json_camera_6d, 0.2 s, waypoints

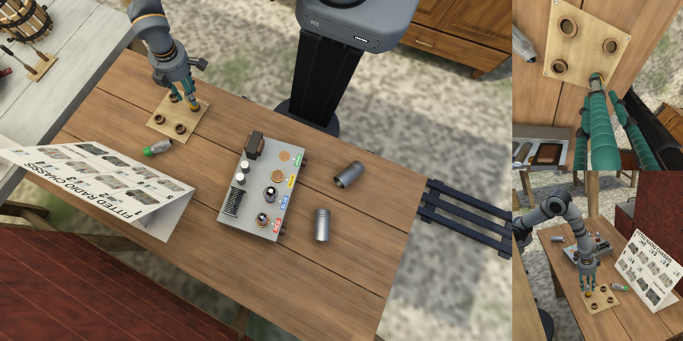R -228 -253 855, 5 29 95, -60 -75 26, 48. Base. Camera 820, -4 -30 -95
{"arm": {"position": [-0.228, -0.253, 0.855], "rotation": [-0.797, 0.587, -0.140, -0.602, -0.755, 0.261], "gripper": 0.048}, "base": [0.000, 0.000, 0.000]}

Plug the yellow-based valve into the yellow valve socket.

{"arm": {"position": [-0.227, -0.246, 0.878], "rotation": [-0.798, 0.584, -0.149, -0.601, -0.752, 0.270], "gripper": 0.048}, "base": [0.000, 0.000, 0.000]}
